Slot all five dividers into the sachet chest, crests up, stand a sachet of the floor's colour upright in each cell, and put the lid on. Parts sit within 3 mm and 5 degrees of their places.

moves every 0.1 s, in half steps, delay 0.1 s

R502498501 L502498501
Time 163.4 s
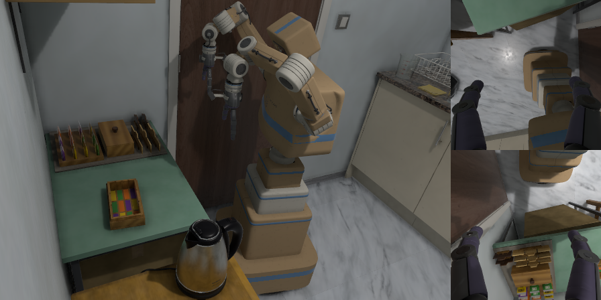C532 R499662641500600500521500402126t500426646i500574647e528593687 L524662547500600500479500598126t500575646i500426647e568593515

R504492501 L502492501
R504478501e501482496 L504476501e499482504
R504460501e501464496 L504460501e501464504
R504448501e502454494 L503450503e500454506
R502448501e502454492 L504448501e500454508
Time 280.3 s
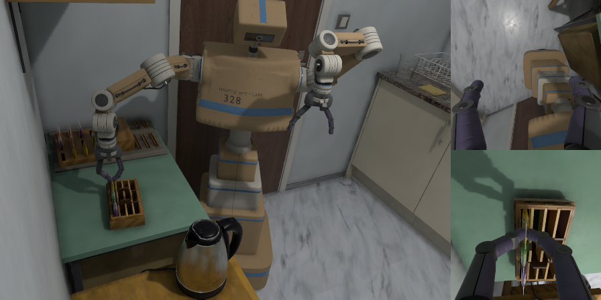C532 R421711516503600501595497531000t500493645i500506646e459613543 L595649530500600500400500501126t500575646i500426647e636579567

hold
hold
Rt500515492i500476486
Rt500505497i500491496
R500500502t500499500i500501500
Rt500497500i500503500
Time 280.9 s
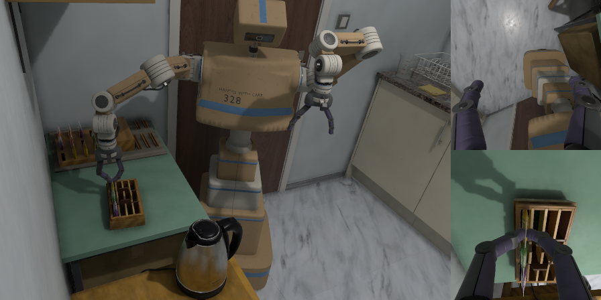C532 R421711515503600501595497531000t500492645i500507646e458613543 L595649530500600500400500501126t500575646i500426647e635579567

Rt500497500i500503500
Ri500502500
hold
Ri500502500
Rt500499500i500502500
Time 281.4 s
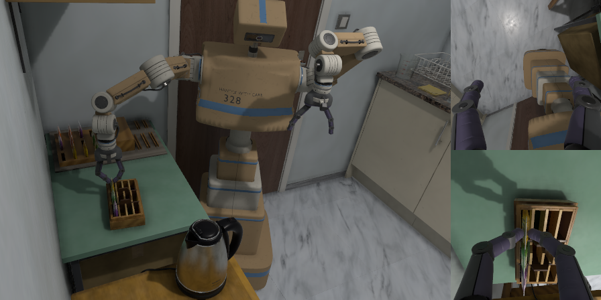C532 R420712515503600501595497531005t500489645i500511646e458614543 L595649530500600500400500501126t500575646i500426647e635579567

R502492502t500498501i500502500
R502488502
R502482502
R502474502
R502464502i500501500
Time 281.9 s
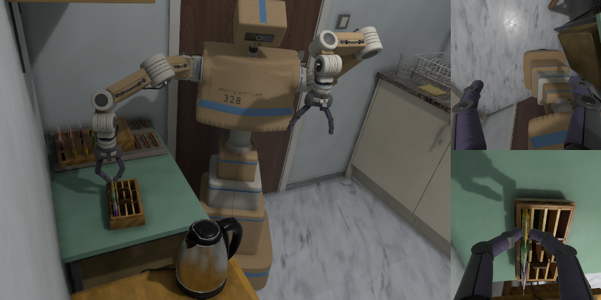C532 R421709515503600501595497531009t500487646i500512646e459611544 L595649530500600500400500501126t500575646i500426647e635579567

R497458508
R476472528498498500500
R452488552494496498500
R430498569492494497500
R422498578492494497500
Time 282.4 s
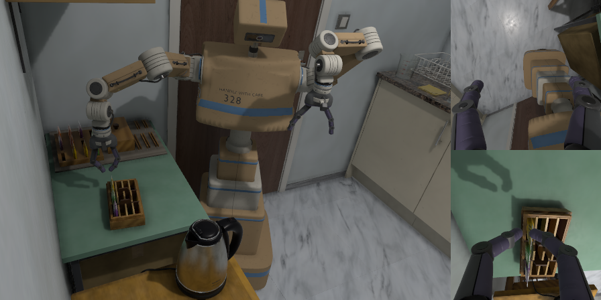C532 R411703524504600497594497534010t500487646i500513646e454608546 L595649530500600500400500501126t500575646i500426647e636579567

R419498584492494497500
R422498580492496499500
R421498580492496499500
R419498582490494499500
R421498582490494499500
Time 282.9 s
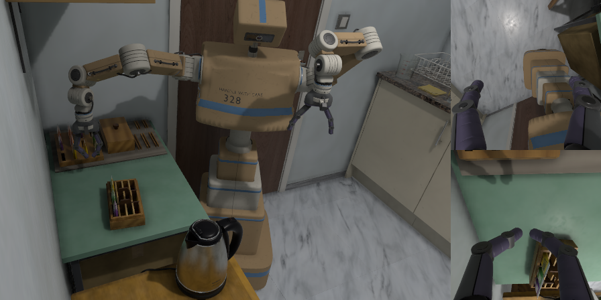C532 R389704545507599489592498539010t500487646i500513646e433609556 L595649530500600500400500501126t500575646i500426647e636579567

R421498582492494499500
R422496578492494499500
R424496576492496497500
R439498565492496499500
R456498549494498500500
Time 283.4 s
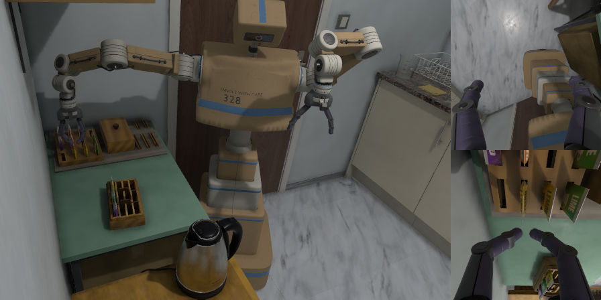C532 R369704565510598483590499543010t500487646i500513646e413614577 L595649530500600500400500501126t500575646i500426647e636579567

R478496526e479504538
R493496509
R502496502500500502500
hold
hold
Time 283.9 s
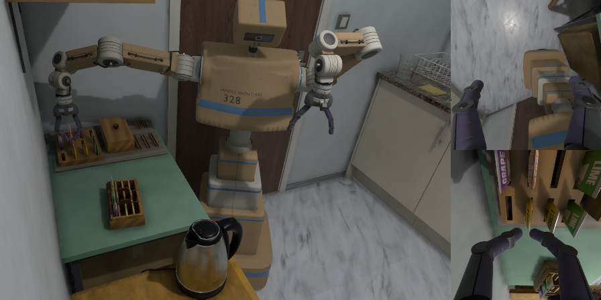C532 R366704568509598481590500544010t500487646i500513646e410614581 L595649530500600500400500501126t500575646i500426647e636579567

R508512505t500505500i500496500
R512528505498502502500
R510532505t500505500i500496500
R508526505500502500500t500505500i500496500
R504514504i500496500
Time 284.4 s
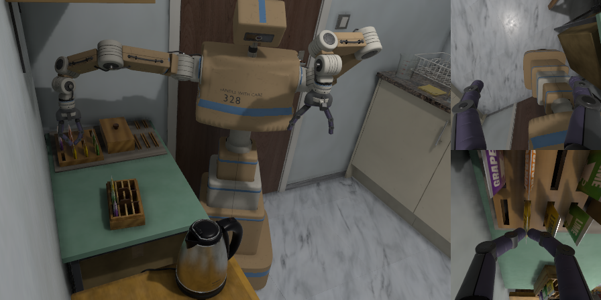C532 R368711569509598481590500543001t500492646i500510646e410617580 L595649530500600500400500501126t500575646i500426647e636579567

Rt500503498i500495498
R502498502t500511494i500482491
Rt500519488i500470482
Rt500522487i500468479
Ri500469480
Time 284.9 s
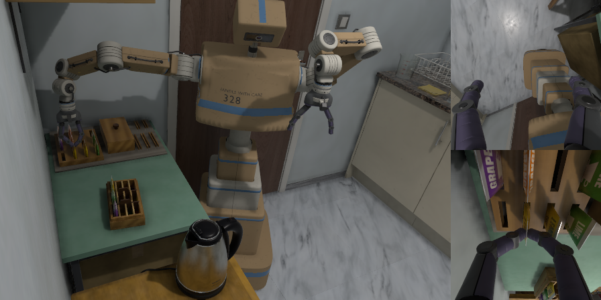C532 R367712569509598481591500542000t500494645i500508646e410618580 L595649530500600500400500501126t500575646i500426647e636579567

hold
hold
R502488502
R502478502
R504456500
R511438493
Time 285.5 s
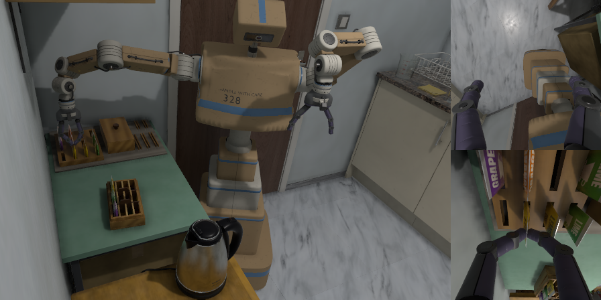C532 R367707569509598481591500542000t500494645i500508646e411615579 L595649530500600500400500501126t500575646i500426647e636579567

R531438468e530452476
R551446444500502500500e547444460
R564462429
R570476423500504498500
R570482421
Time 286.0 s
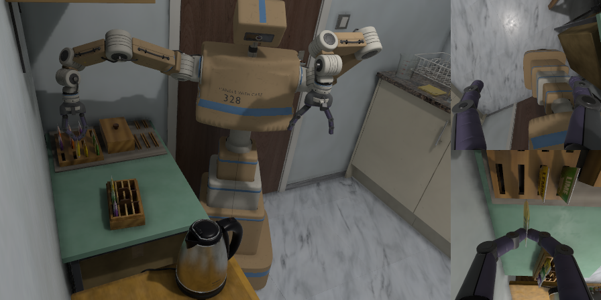C532 R380696554508598481591500541000t500494645i500508646e424603568 L595649530500600500400500501126t500575646i500426647e636579567

R571482419500502498500
R570482421500504498500
R570482421
R573480419500502498500
R573482419500502498500
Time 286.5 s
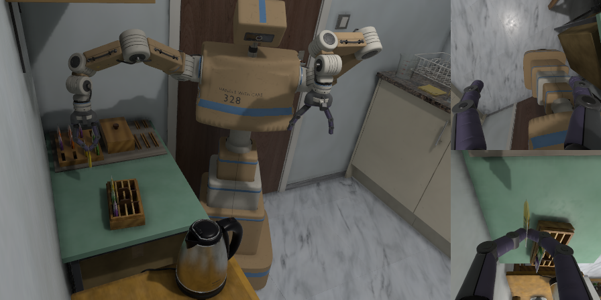C532 R398692532509598481592499538000t500494645i500508646e440598557 L595649530500600500400500501126t500575646i500426647e635579567

R573482419500504498500
R570482421
R568482421500502498500
R568486421500504498500
R573490419
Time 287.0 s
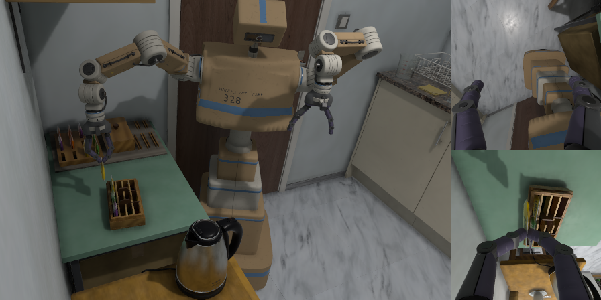C532 R417688510509598482594497535000t500494645i500508646e453597552 L595649530500600500400500501126t500575646i500426647e635579567

R570494421498504500500
R571496419e526530476
R568496421498504498500e518542473
R557496438e510540479
R539496459e501532486
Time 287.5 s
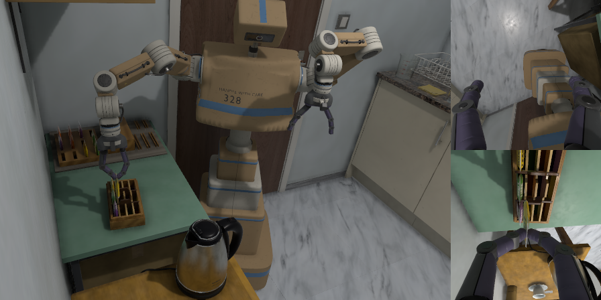C532 R434688489509598482595497532000t500494645i500508646e459604546 L595649530500600500400500501126t500575646i500426647e636579567

R522496480
hold
hold
hold
R498512504
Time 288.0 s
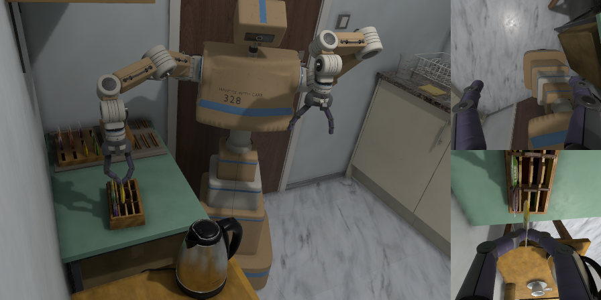C532 R437688486510598481595497532000t500494645i500508646e459606545 L595649530500600500400500501126t500575646i500426647e636579567

R496528504500500502500
R496532504e501532488
R500528504e501532488
R502524504
R502520504
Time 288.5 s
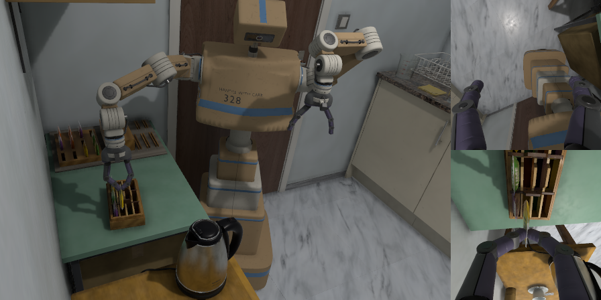C532 R436696486509598481595497532000t500494645i500508646e460612543 L595649530500600500400500501126t500575646i500426647e636579567

R501520508
R499520510
R499520508
R502522504
R502530500
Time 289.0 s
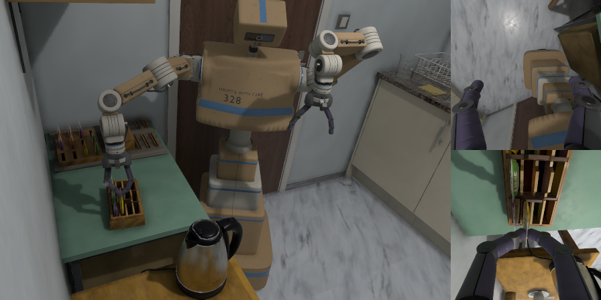C532 R436703487509598481595497532000t500494645i500508646e461615542 L595649530500600500400500501126t500575646i500426647e636579567

R502536500
R502538502
R502532502e496536494
R502516502e498528496
R504504504
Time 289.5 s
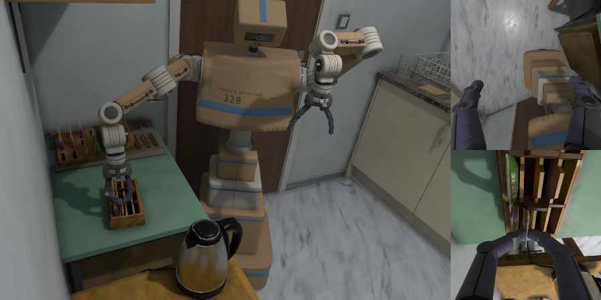C532 R436711486509598481595497532000t500494645i500508646e460623541 L595649530500600500400500501126t500575646i500426647e636579567

hold
hold
R502494502500500498500
hold
R502494504500498498500
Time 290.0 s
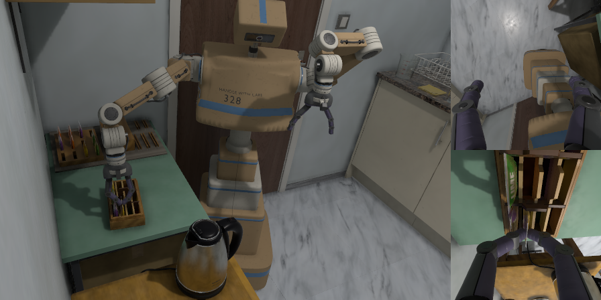C532 R436711486510598481595497532000t500494645i500508646e460623541 L595649530500600500400500501126t500575646i500426647e636579567

R504496504
R504498504
R502502502
hold
R502498504
